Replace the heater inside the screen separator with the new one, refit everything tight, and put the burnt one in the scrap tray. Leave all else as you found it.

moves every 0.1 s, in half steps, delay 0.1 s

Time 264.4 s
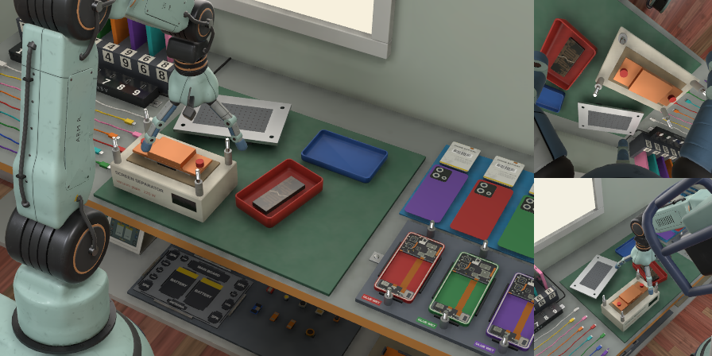C542 R462759576500600500414500551142t500401635i594554630m406554630e429649512

Rt500491493
Rt500497497
R503500505t500511509i489494508m511494508
R508498519500498500500
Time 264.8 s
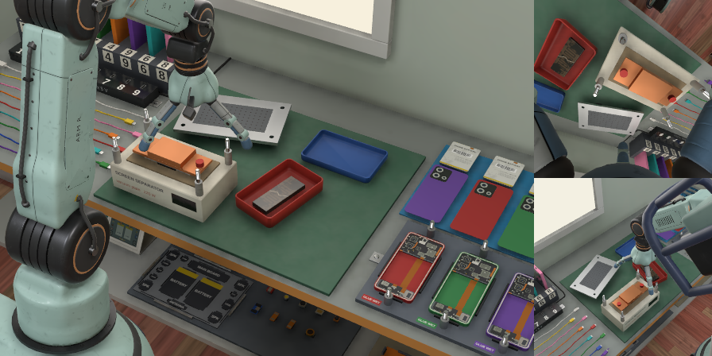C542 R462759576500600500414500551142t500391627i594554630m406554630e430649513

R519498540499494498500i490494507m510494507
R528496560500492496500t500505504i498499501m502498501
R536496578498490492500t500502501i497498502m503498502
R540496590497486486500t500506503i491495506m509495506
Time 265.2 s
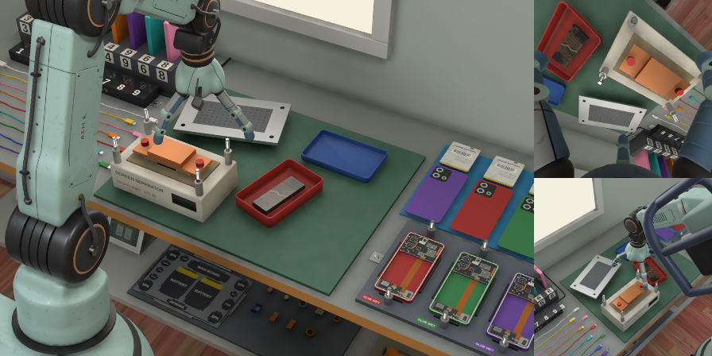C542 R467758586502600499412502547142t500403637i584549637m416548637e434653522

R543498595495484482500t500503502i496498503m504498503
R543502595493482479500t500499500i501501499m499501499
R541518592494482476500t500498499
R537542585494484476500
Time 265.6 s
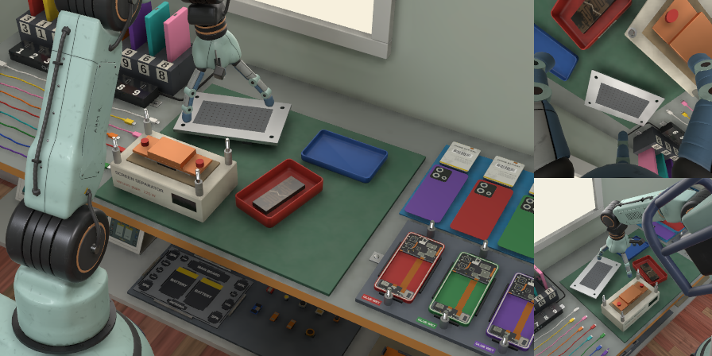C542 R477758607516599495408517535142t500405639i580547639m419547639e438663539

R531560574493486479500
R527572563495488482500i501500500
R523574551497492486500
R521572546497494490500
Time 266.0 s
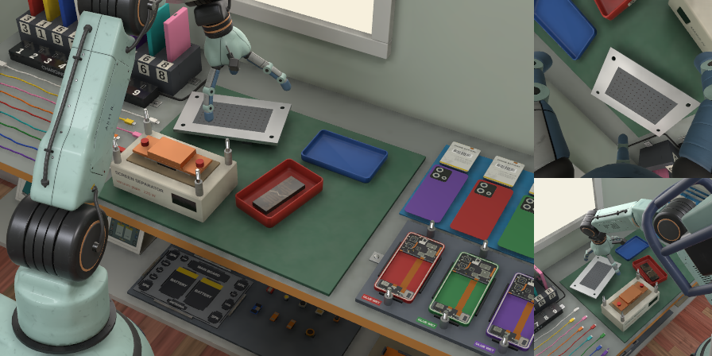C542 R484772622531595492408532524142t500404638i583548638m417548637e441677555

R517560539499496494500
R513544527
R508524514
R503510505
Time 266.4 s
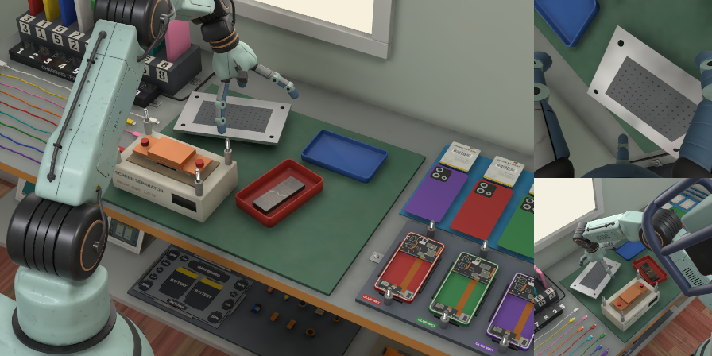C542 R488783630534594491409535522142t500404638i583548638m417548637e443686562

hold
hold
hold
R500510500
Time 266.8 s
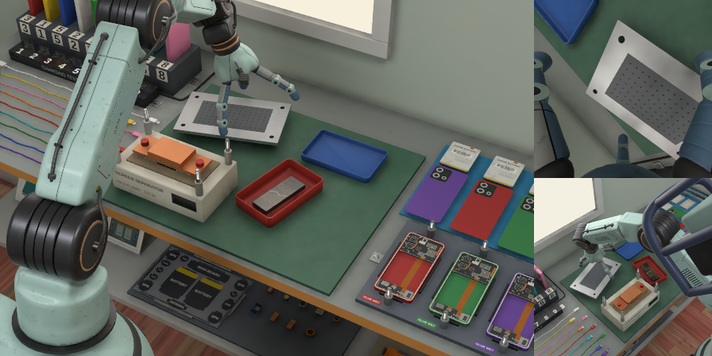C542 R488784630534594491409535522142t500404638i583548638m417548637e443686562

R500520500
R500528500
R500532500
R499530498
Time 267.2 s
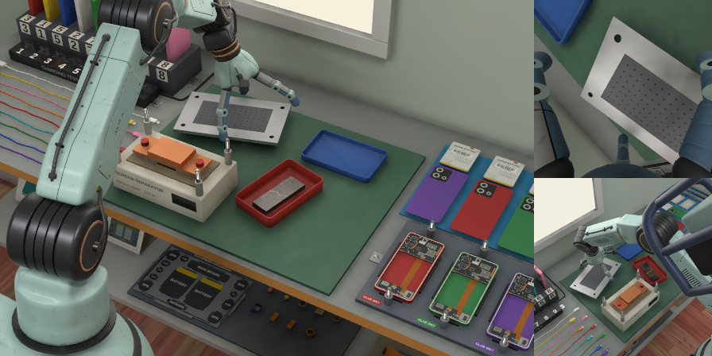C542 R488789630534594491409535522142t500404638i583548638m417548637e444689564

R499524498
R500514500
hold
hold
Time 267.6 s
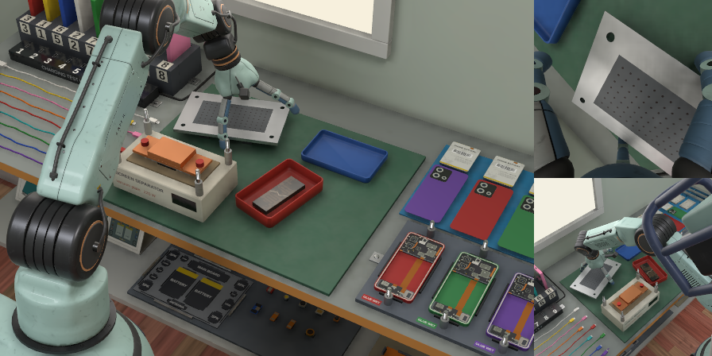C542 R488793630534594491409535522142t500404638i583548638m417548637e444690565

hold
Rt500511507i489493508m509495507
hold
Rt500511507i489493508m509495507
Rt500509504i500501499m499501499
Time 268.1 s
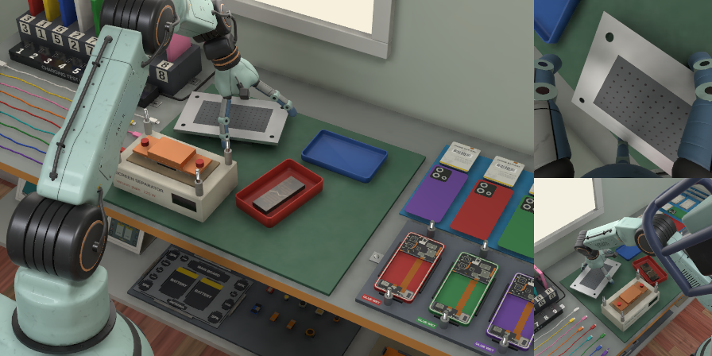C542 R488793630534594492409535522142t500415645i580544642m420545641e444690565

Rt500507502m499502498
Rt500506501
Rt500504500
R500500500
hold
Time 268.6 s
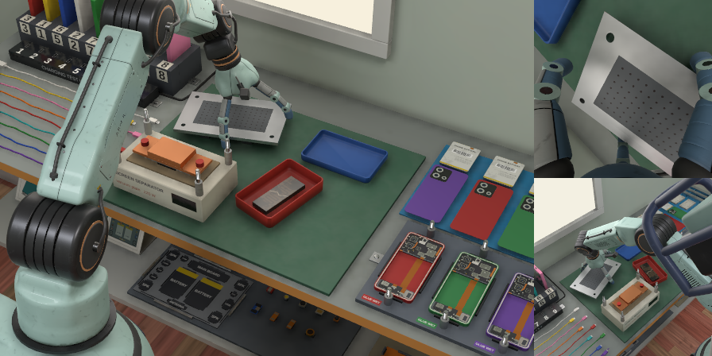C542 R488793630534594491409535522142t500424647i581546640m418547639e444690565

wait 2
Rt500492498i495497503m505497503
Rt500506502i478488509m521488509
Rt500523505i459477510m540477511
Rt500538504i445470506m554470507
Rt500530502i447474504m553474505
Rt500518500i447480503m552480504
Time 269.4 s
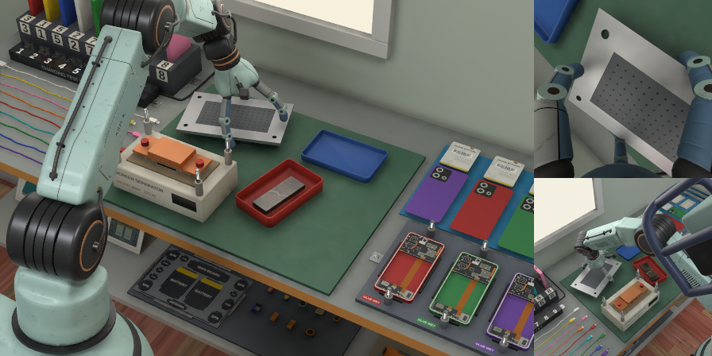C542 R488793630534594491409535522126t500448651i574529644m424531643e444690565

Rt500508500m552484503
R497500499
R494500501
R490500503
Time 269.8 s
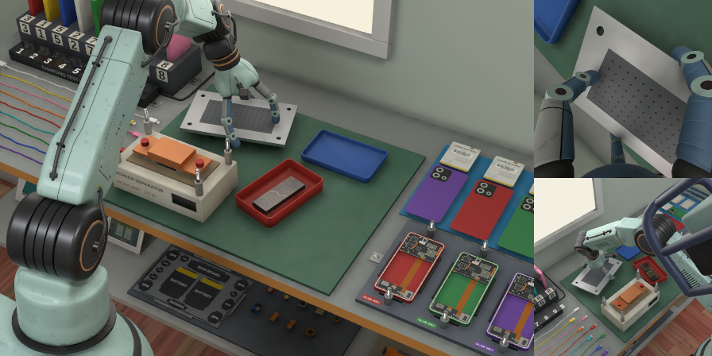C542 R488793630535593491409536522118t500456651i574524645m425526643e443690565

R489498504i447488502
R488498502
R490498503
R494498501
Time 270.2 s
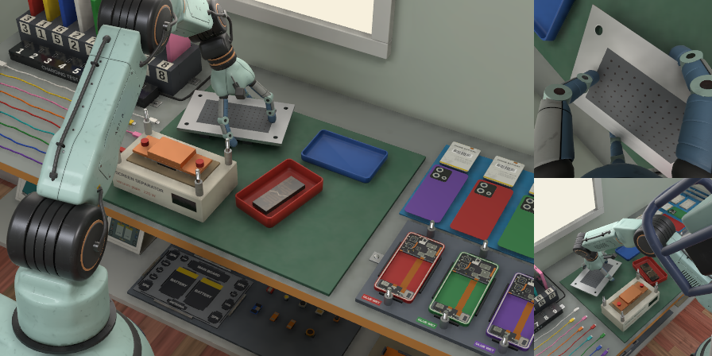C542 R485793631535593491409536522118t500456651i574524645m425526643e442690565

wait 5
R498498501
hold
hold
hold
Rt500497498i468492505m532492506
Rt500497495
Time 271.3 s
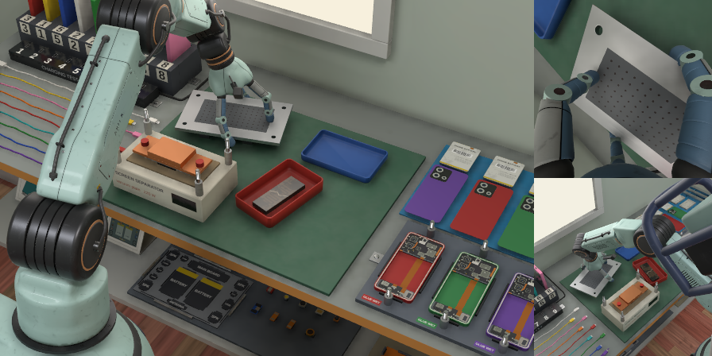C542 R485793631535593491409536522118t500456651i574524645m425526643e442690565

hold
Ri467493505
Rt500499499
Ri476495506m523494506
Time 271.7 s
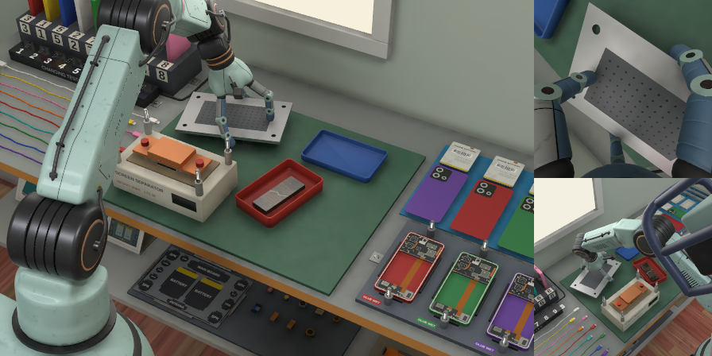C542 R485793631535593491409536522120t500453646i574523644m424525643e442690565

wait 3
R500496500
R500494500
R500490500501500502500
R500486500502500504500
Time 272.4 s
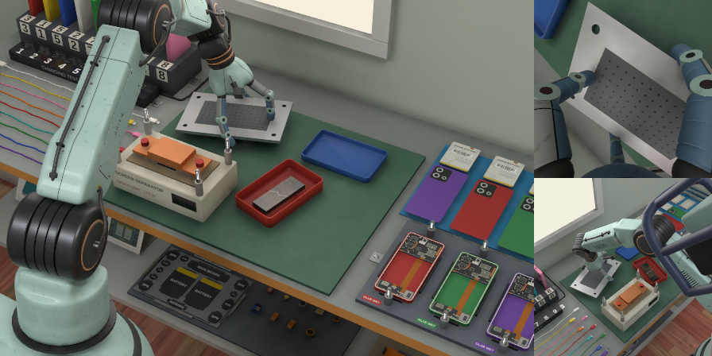C542 R485792631534593491409536522122t500452646i575523645m424525643e442690565

R500482500502500504500
R500480500502500504500
R500480500
R499486498
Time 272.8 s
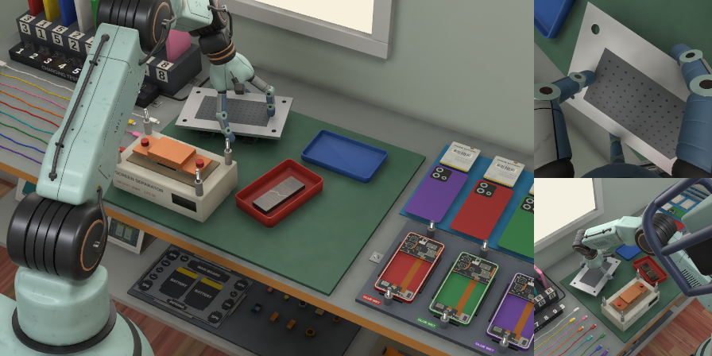C542 R485789631533594492409534522122t500452646i575523645m424525643e442688564

R499492498499500503500
hold
R500496500
hold
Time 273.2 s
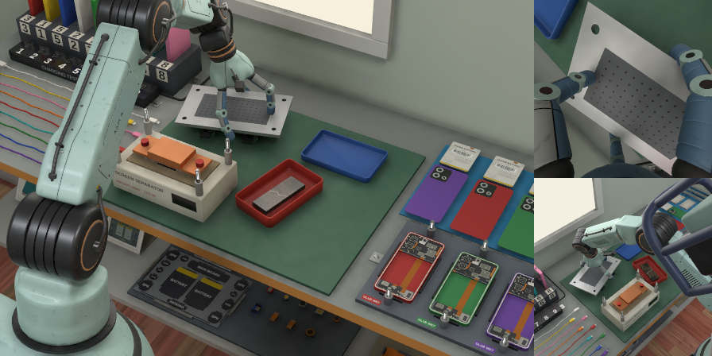C542 R485789631532594492408533522122t500452646i575523645m424525643e443688564

R500494500
R500484500
R500468500501502502500
R498450501503504501500
R497436499503504501500
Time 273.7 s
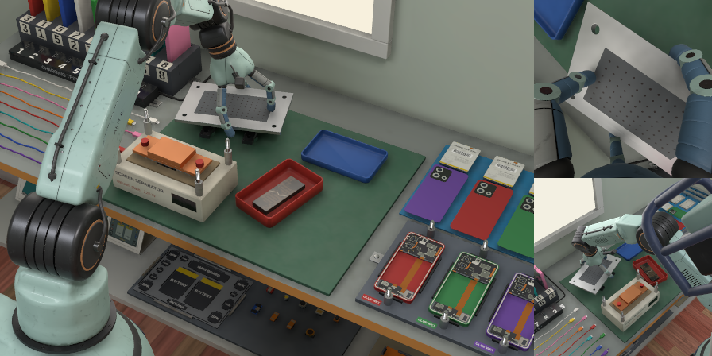C542 R485784631532594492409533523122t500452646i575523645m424525643e442686562

R499430498501506502500
R498428496501508502500
R491430484501510502500
R481438469501512502500
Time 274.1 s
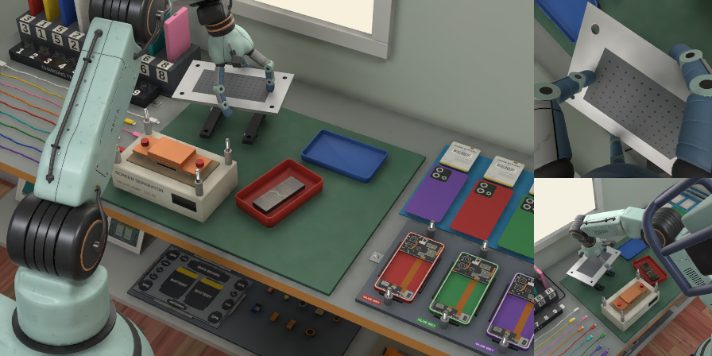C542 R484770631532594491410533528122t500452646i575523645m423525643e441679557

R469460451501514502500
R461482437499514503500
R458494432499514503500
R456498428500514500500
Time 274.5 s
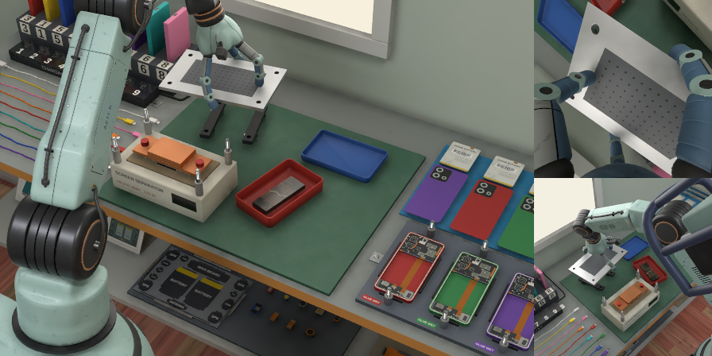C542 R478763619530595489413532537122t500452646i575523645m423525643e437669548

R455498426498514501500
R455498426499512503500
R455498426499510503500
R455498426499508503500
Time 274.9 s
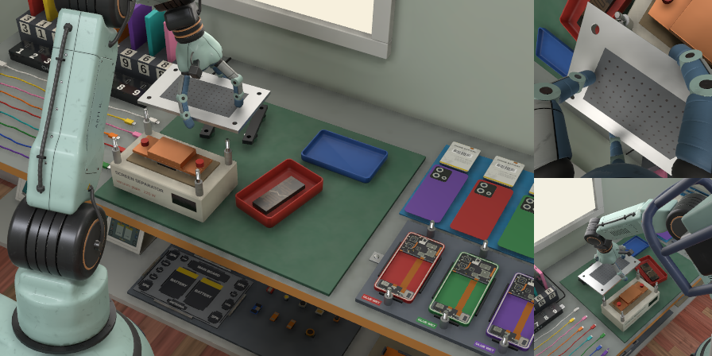C542 R468763603529595486417533546122t500452646i575523645m423525643e432660537

R456498428497506504500
R458498432499504503500
R463498436
R469500448499502503500
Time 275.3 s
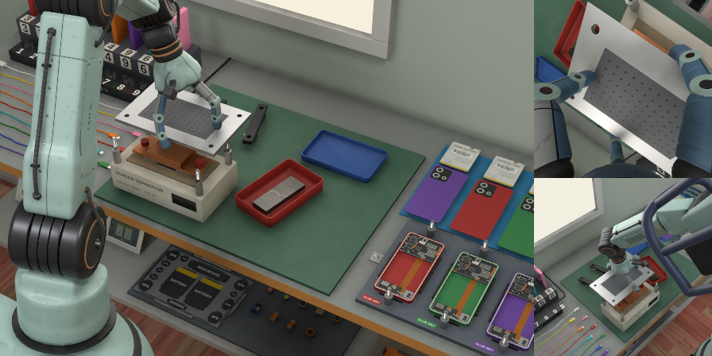C542 R459764587529595484419532549122t500452646i575523645m423525643e429653527

R479508466
R488514482
R494510494
hold
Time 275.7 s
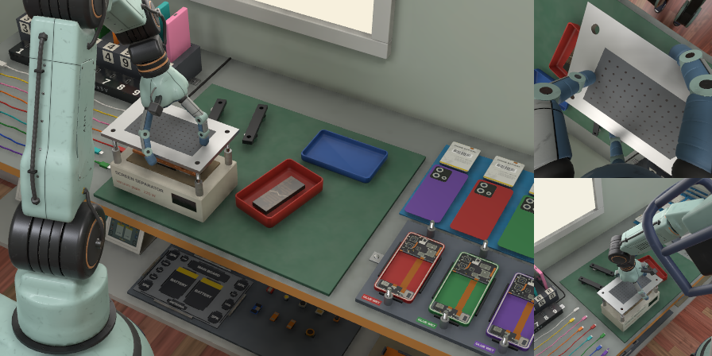C542 R455766580528595484419532549122t500452646i575523645m423525643e428652524

hold
hold
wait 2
R503498501
hold
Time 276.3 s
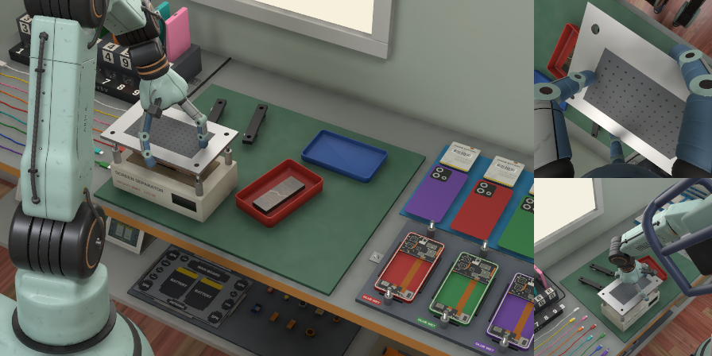C542 R455767580528595483419532549122t500452646i575523645m423525643e428653525

R500498500
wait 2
R500500500
R500506500
R500508500
